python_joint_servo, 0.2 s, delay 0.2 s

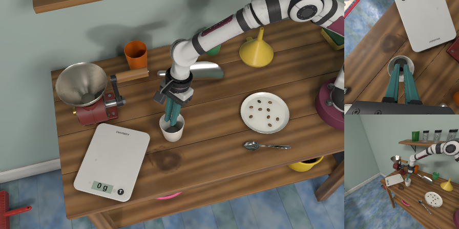R joints 54 48 76 -151 -53 -40, 349 -410 97, 26 -4 -97, -17 -99 0, 9. Camera 779 -99 1040, -41 -29 -87, -52 86 -4
arm.servo_j([0.949, 0.845, 1.331, -2.638, -0.923, -0.704])
arm.gripper.move(0.009)

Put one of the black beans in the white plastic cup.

arm.servo_j([0.948, 0.953, 1.347, -2.640, -0.781, -0.796])
arm.gripper.move(0.008)
